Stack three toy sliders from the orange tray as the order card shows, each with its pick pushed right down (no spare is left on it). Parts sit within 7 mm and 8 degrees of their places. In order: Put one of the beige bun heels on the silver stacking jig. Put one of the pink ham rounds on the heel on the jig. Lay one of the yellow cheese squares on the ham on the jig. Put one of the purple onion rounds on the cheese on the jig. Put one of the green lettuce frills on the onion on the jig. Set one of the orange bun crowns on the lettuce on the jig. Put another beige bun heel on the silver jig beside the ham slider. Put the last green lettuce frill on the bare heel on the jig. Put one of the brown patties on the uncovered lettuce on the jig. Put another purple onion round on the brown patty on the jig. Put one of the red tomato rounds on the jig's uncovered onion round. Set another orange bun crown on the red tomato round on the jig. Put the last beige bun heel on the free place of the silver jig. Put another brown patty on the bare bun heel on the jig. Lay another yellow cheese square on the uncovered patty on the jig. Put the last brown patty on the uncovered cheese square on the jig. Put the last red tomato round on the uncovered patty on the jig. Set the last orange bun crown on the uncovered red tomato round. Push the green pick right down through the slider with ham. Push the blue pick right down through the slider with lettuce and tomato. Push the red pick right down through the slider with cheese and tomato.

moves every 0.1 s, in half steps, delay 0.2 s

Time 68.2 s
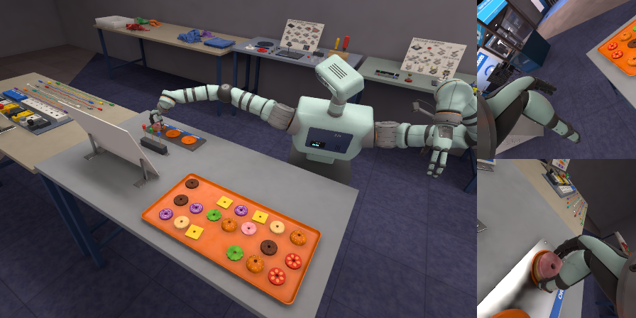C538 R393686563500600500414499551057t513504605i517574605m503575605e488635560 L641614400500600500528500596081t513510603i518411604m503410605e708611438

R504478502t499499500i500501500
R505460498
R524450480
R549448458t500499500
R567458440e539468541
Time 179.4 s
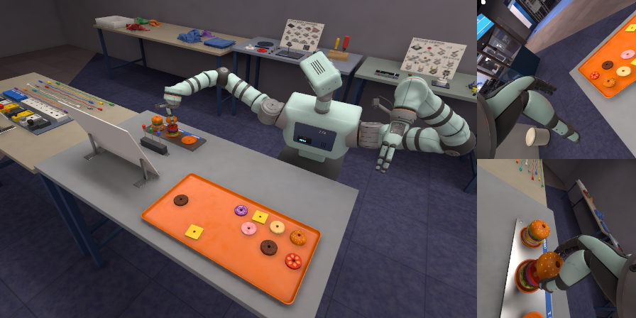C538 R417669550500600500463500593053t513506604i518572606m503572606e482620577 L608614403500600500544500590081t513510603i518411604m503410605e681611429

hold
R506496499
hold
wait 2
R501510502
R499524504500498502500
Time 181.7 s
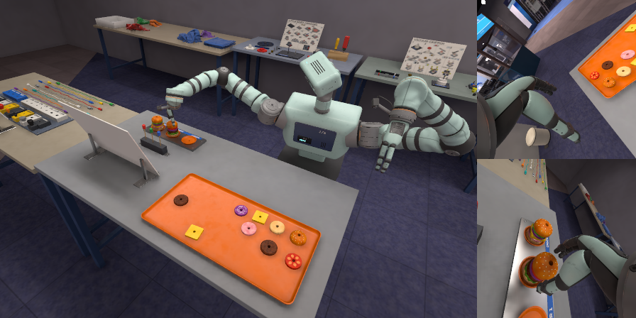C538 R420667544500600501455499589064t512501604i518578606m503577606e483619577 L608614404500600500544500590081t513510603i518411604m503410605e681611429

R552498401500464500500
R551504403500464500500
R553506404499466498500
R554504402499466498500
R552504401498464500500
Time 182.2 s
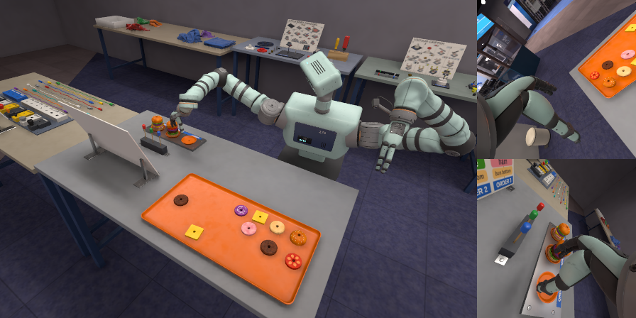C538 R432666520499600501431498573064t513501604i518578606m503577606e480619572 L608614403500600500544500590081t513510603i518411604m503410605e681611429

R552506401498464500500
R552504401498466500500
R551504403500466500500
R551504403500466500500e480514426
R551504403498466500500e488504421
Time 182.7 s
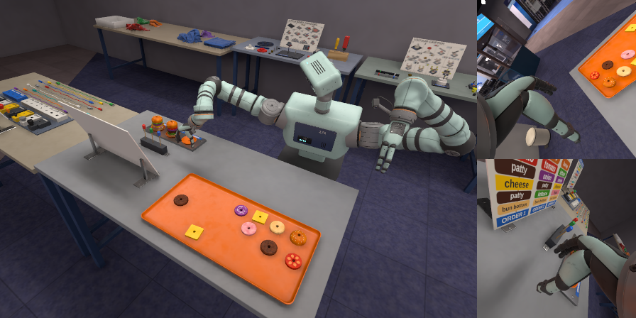C538 R446668492499600500411499546064t513501604i518578606m503577606e472625558 L608614403500600500544500590081t513510603i518411604m503410605e681611429

R555504404498464500500e494498421
R557504406498464500500e500492422
R560504409498464500500e506488423
R565504413498466500500e510488422
R572504418498466500500e513490425
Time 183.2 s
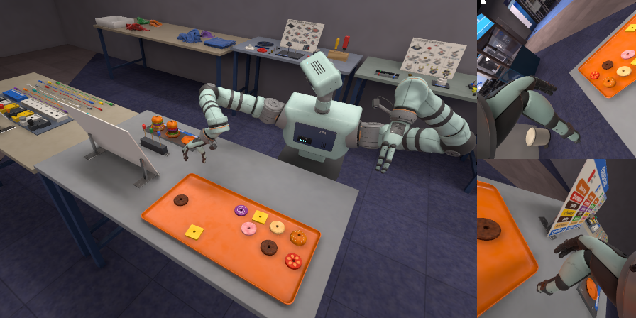C538 R461670465499600500401499514064t513501604i518578606m503577606e469626537 L608614403500600500544500590081t513510603i518411604m503410605e681611429

R577504424498464500500e515498426
R582506429499464498500e517506428
R587506434499466498500e520500431
R591504437498466500500e526498430
R592504439498464500500
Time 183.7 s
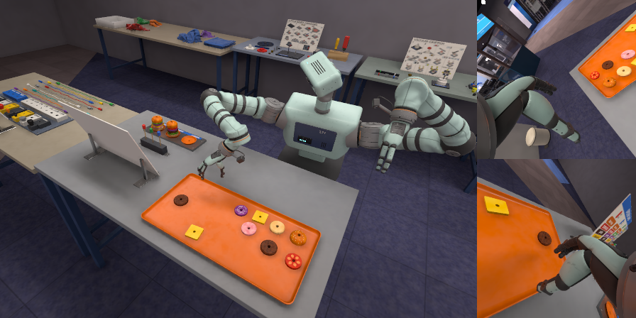C538 R484673441499600500403499478064t513501604i518578606m503577606e474623513 L608614403500600500544500590081t513510603i518411604m503410605e681611429

R592506441500464498500
R592504441499466498500e538500435
R592506439499476498500e550498427
R592506439499486498500
R592506439e569496426
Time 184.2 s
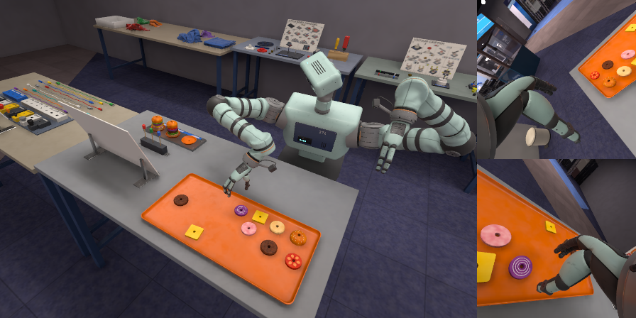C538 R507674426499600500413499451064t513501604i518578606m503577606e481623499 L608614403500600500544500590081t513510603i518411604m503410605e681611429

R590506441
R590508441498500500500
R587512442
R572518453
R551524467e557514468
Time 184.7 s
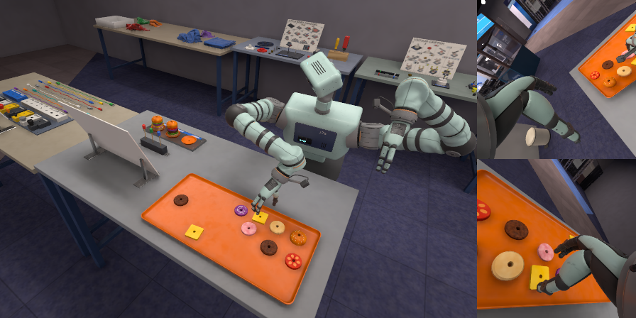C538 R535678407499600500415499447064t513501604i518578606m503577606e506623475 L609614403500600500544500590081t513510603i518411604m503410605e681611429

R526520484
R507510496
R498504501
R497500503
hold
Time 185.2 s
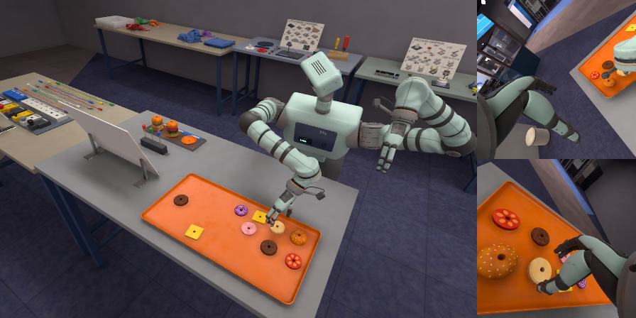C538 R542682402499600500415499447064t513501604i518578606m503577606e514625471 L608614403500600500544500590081t513510603i518411604m503410605e681611429

hold
hold
hold
R497496503
R495498505
hold
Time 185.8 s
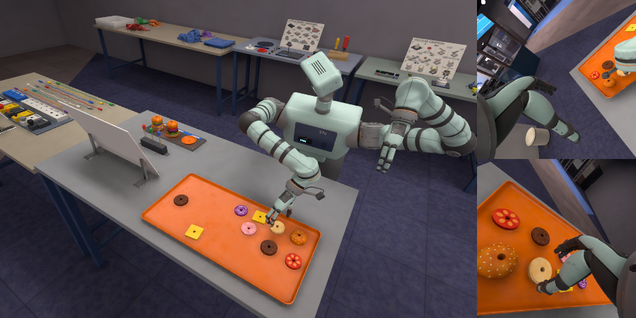C538 R542682402499600500415499447064t513501604i518578606m503577606e514625471 L609614403500600500544500590081t513510603i518411604m503410605e681611429

hold
R500498502
R498508500
R498520500
R498528500
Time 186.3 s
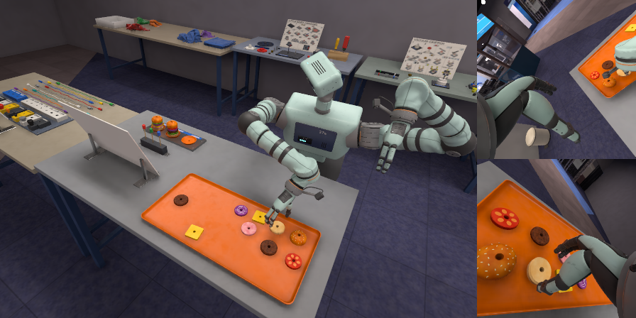C538 R542683402499600499415499447064t513501604i518578606m503577606e514625471 L609614403500600500544500590081t513510603i518411604m503410605e681611429

R500532502t500503500i499499500m500498500
R499526504t500505500i499494500m500495500
R499516504t500505500i500490500
R500508502t500505500m500495500
R500500502t500505500i500498500m500495500
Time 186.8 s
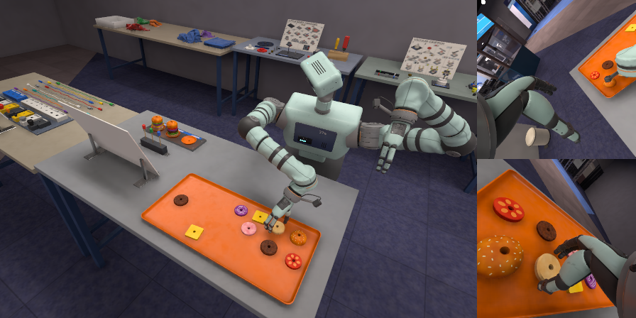C538 R541691401499600500415499447057t513504604i518574606m503574606e514629470 L609614403500600500544500590081t513510603i518411604m503410605e681611429

Rt500503500i500501499m500500499
Rt500504500i500500499m500501499
R499494504t500505500i500497500m500499500
R499478504m500498500
R496458507m500497500
R480442524
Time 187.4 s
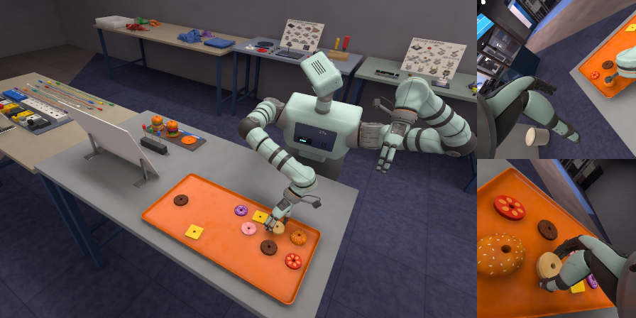C538 R541692401499600500415499447052t513507604i518572605m503572605e514630470 L609614403500600500544500590081t513510603i518411604m503410605e681611429

R463436545m500498500
R446450565e436466547
R435470577e423478558
R430482582e424488562
R430488582502502500500e429490568
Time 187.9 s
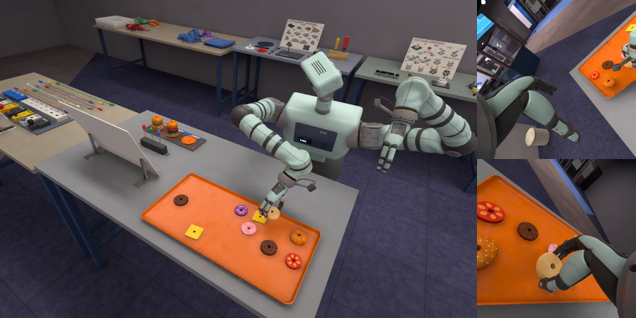C538 R534679410499600499415499447051t513507604i518571606m503571605e504620477 L609614403500600500544500590081t513510603i518411604m503410605e681611429

R430492582502508500500
R429494584502516500500
R430494582502522500500
R430492582502526500500
R430492582502528500500
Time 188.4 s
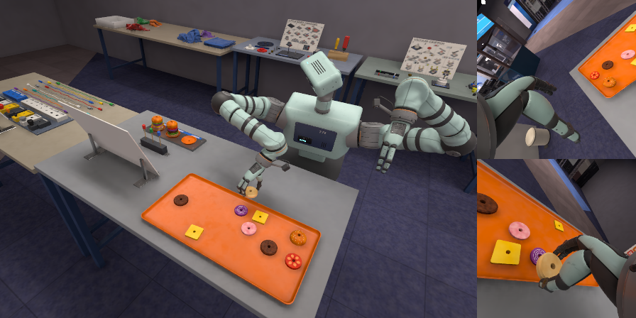C538 R515676432499600498412498452051t513507604i518571606m503571605e485616497 L608614403500600500544500590081t513510603i518411604m503410605e681611429

R430492582502526500500
R432494583502526500500
R432494583502528500500
R430492582502528500500
R430492582502526500500
